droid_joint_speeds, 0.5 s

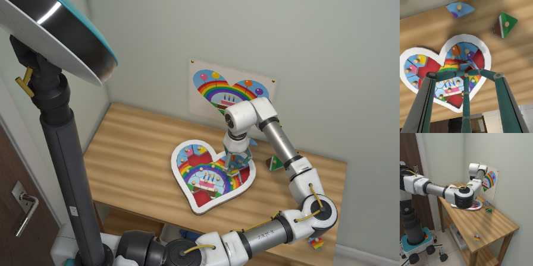R joints 89 61 -75 100 -93 98 -1, 528 -285 73, 0 0 -100, -77 -63 0, 8, tips 0 -11 199, 9 5 199, -8 5 199. Torso joints 255. Base. Camera -310 -299 1472, 56 9 -82, 19 -98 2

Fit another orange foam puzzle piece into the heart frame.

[0.04, -0.50, -0.06, -0.15, -0.04, 0.01, 0.29, 1.00, 0.000, 0.000, 0.000, 0.000, 0.000, 0.000, 0.000, 0.000, 0.000, 0.002, 0.000, 0.000, 0.000]
